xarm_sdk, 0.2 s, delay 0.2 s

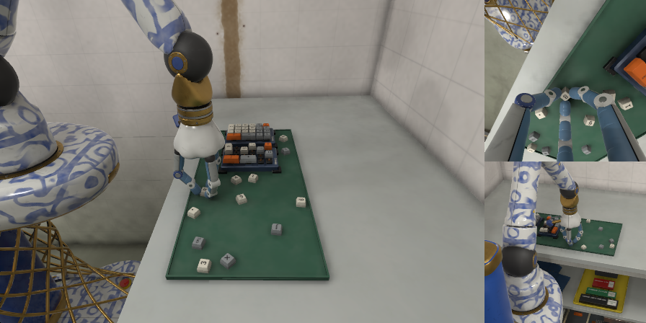R 456 -50 23, 0 -1 -100, 100 9 0, 15, tips 0 -16 147, 14 8 147, -13 7 147. Base. Camera 554 -497 372, -4 84 -54, 100 3 -3
arm.set_servo_cartesian([455.8, -49.6, 23.3, -179.8, 0.5, 95.0])
arm.set_gripper_position(88)
arm.move_thumb(0.0, -15.5, 147.1)
arm.move_index(13.8, 7.8, 147.0)
arm.move_middle(-12.8, 7.3, 147.5)
base.move(0.0, 0.0, 0.0)

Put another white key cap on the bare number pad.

arm.set_servo_cartesian([456.0, -49.1, 37.0, -179.8, 0.5, 95.0])
arm.set_gripper_position(2)
arm.move_thumb(0.0, -12.7, 145.3)
arm.move_index(9.3, 6.0, 144.4)
arm.move_middle(-7.7, 4.7, 144.4)
